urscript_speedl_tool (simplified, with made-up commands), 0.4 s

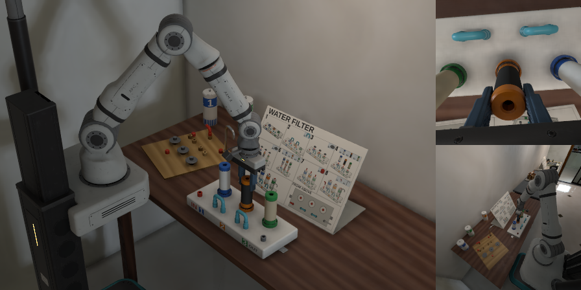R 91 1235 1702, -1 100 0, -67 -1 74, 39. Base. Camera 1375, 0 54 84, 100 0 0

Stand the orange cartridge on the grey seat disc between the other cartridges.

speedl(in_tool([0.000, 0.000, 0.009, 0.00, 0.00, 0.00]), a=5)
rq_move(117)
set_base([0.000, 0.000, 0.000])
